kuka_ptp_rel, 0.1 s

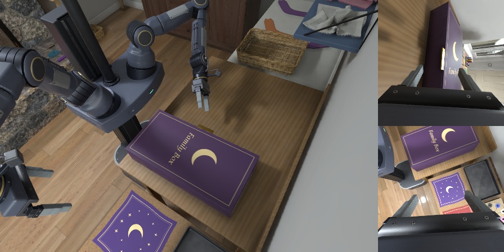R joints 11 28 -55 52 32 109 -128, 410 -504 422, 11 41 -91, 97 -26 0, 110. L joints 63 71 59 123 -135 11 107, 470 95 141, 53 -71 -47, 0 -55 83, 83. Torso joints 570. Base. Camera 842 -447 936, -38 43 -82, 83 55 -10

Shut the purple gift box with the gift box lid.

R: GRIP(110.0)
L: PTP_REL {A1 -0.13, A2 -6.14, A3 -1.16, A4 1.05, A5 2.67, A6 -3.45, A7 0.23}
L: GRIP(92.4)
